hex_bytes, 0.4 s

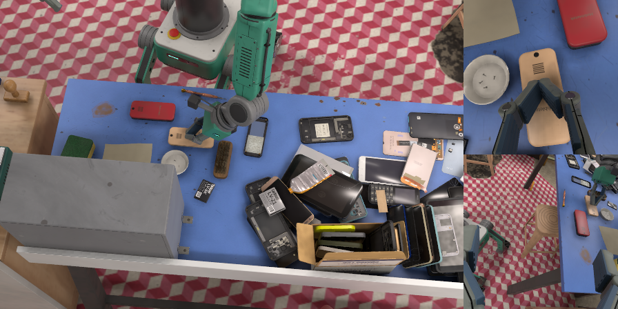R -411 1183 984, 82 53 -20, -17 -11 -98, 116. L -120 1363 674, -64 76 5, 9 0 100, 0. Camera 2139, -1 91 41, 100 1 0

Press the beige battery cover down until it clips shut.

7FE7FE7FD8008008000007EB80081B800800800FFF
